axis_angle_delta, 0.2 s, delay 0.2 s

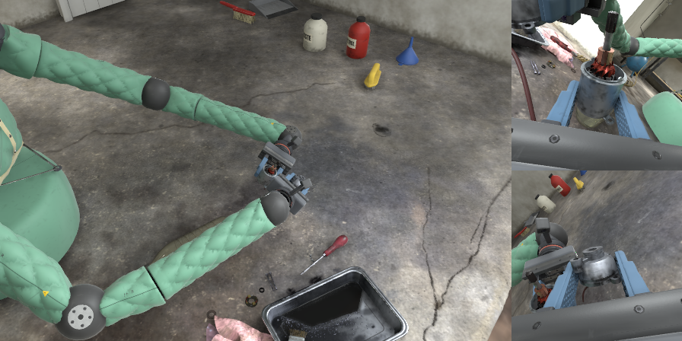R 979 27 200, 40 84 -37, 71 -54 -45, 47. L 881 89 170, -42 -91 -4, -82 36 45, 45. Camera 865 -909 1093, -1 75 -67, 100 -1 -2

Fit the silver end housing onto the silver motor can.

right position: 0.6 3.0 1.8; rotation: 0.87 -0.50 -0.01 17.4; gripper: 3.7
left position: 0.1 -0.1 0.1; rotation: -0.54 -0.83 -0.17 0.1; gripper: 3.5
